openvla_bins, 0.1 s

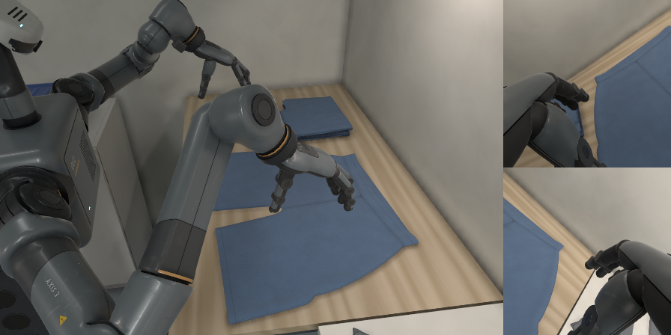R 98 56 661, 5 81 59, 97 -18 17, 96, tips 17 -13 122, 29 106 124, 6 107 125, -18 107 121. L -72 -201 989, 5 81 59, -97 18 -17, 96, tips 17 13 122, 29 -106 123, 6 -107 125, -18 -107 121. Base. Camera 705, -4 -81 -58

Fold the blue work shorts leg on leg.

128 128 128 128 128 128 255 128 128 128 128 128 128 128 128 128 128 128 128 127 128 129 128 128 128 255 128 128 128 128 128 128 128 128 128 128 128 128 144 128 137
